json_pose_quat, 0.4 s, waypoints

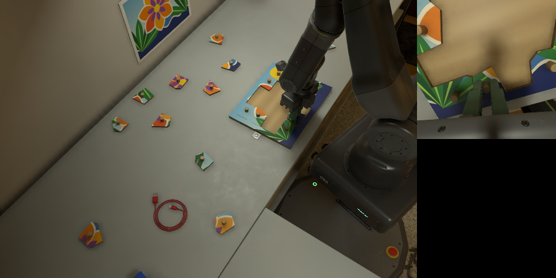R 65 -280 34, 0 -1 -100, -100 -2 0, 11. Base. Camera 653 114 937, -30 -47 -83, -77 63 -8
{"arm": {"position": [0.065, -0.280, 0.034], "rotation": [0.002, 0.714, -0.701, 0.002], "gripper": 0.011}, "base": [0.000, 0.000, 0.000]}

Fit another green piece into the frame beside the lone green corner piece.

{"arm": {"position": [0.066, -0.279, 0.027], "gripper": 0.000}}
